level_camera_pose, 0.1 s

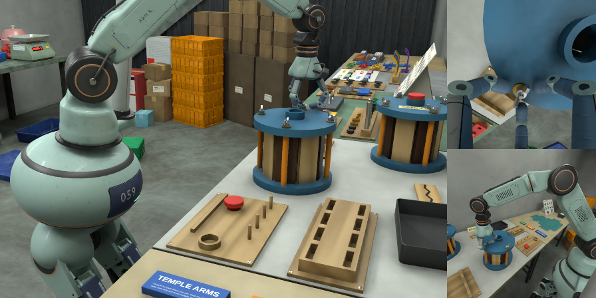R 232 330 1290, -1 100 0, -99 -1 11, 34, tips 0 -25 133, 22 12 132, -22 13 133. Base. Camera 516, 0 33 94, 100 0 0
R558582572499600500401499511034t500500500i500500500m500500500 B500500500

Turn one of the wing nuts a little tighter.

R558582572499600500401499511026t500503500i497498500m503498500
